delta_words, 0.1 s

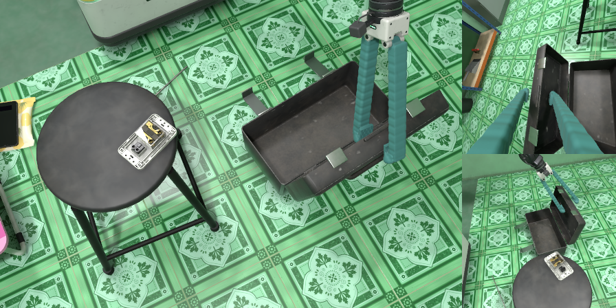R 298 1019 452, 9 84 -53, -47 50 72, 78. Camera 1315, -4 92 39, 100 4 0

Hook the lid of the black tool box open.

R right 1 up 6 near 2 tipaway 0
